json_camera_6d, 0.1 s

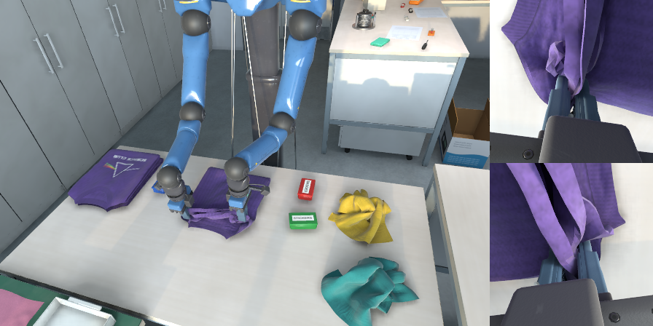R -216 191 1217, 14 65 75, -30 75 -59, 17. L -7 190 1146, 9 77 63, 31 -62 72, 8. Base. Camera 1713, -8 -77 -63
{"right": {"position": [-0.216, 0.191, 1.217], "rotation": [0.944, 0.135, -0.300, -0.296, 0.748, -0.594], "gripper": 0.017}, "left": {"position": [-0.007, 0.190, 1.146], "rotation": [-0.947, -0.133, 0.293, 0.310, -0.622, 0.719], "gripper": 0.008}, "base": [0.000, 0.000, 0.000]}

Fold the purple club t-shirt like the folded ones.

{"right": {"position": [-0.215, 0.192, 1.224], "rotation": [0.945, 0.142, -0.294, -0.296, 0.754, -0.587], "gripper": 0.009}, "left": {"position": [-0.007, 0.191, 1.146], "rotation": [-0.947, -0.133, 0.293, 0.309, -0.623, 0.719], "gripper": 0.005}, "base": [0.000, 0.000, 0.000]}
